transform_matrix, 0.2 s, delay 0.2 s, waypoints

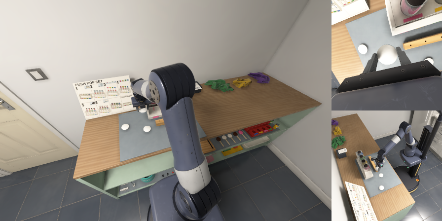R 590 123 197, 26 1 -96, 1 -100 -1, 55. Base. Head -17 46. Camera 19 131 743, 67 -20 -72, -28 -96 0
matrix: 0.964 0.014 0.264 0.590 0.012 -1.000 0.010 0.123 0.265 -0.007 -0.964 0.197; gripper: 0.055
base: 0.000 0.000 0.000
head: -0.289 0.797

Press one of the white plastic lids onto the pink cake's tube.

matrix: 0.963 0.013 0.269 0.657 0.011 -1.000 0.008 0.066 0.269 -0.005 -0.963 0.239; gripper: 0.045
